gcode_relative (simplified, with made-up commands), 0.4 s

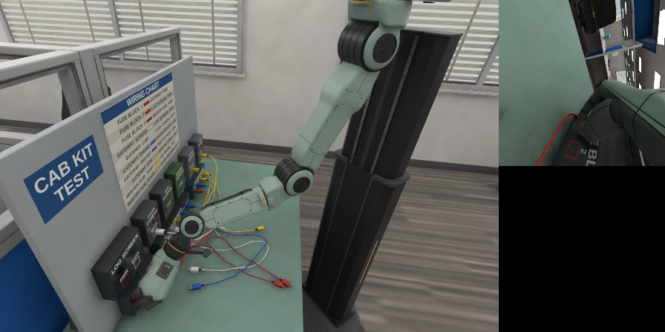R 725 -76 51, 48 -37 -80, 61 79 0, 0, tips 22 45 148, 22 70 149, 8 54 76, -13 52 67. Base. Camera 739 467 816, -47 -70 -53, -84 54 4

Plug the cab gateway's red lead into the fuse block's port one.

G91 G1 X2.3 Y-1.9 Z0.6
M100 (thumb) -4.0 -0.8 0.9
M100 (index) -1.0 -1.0 -1.1
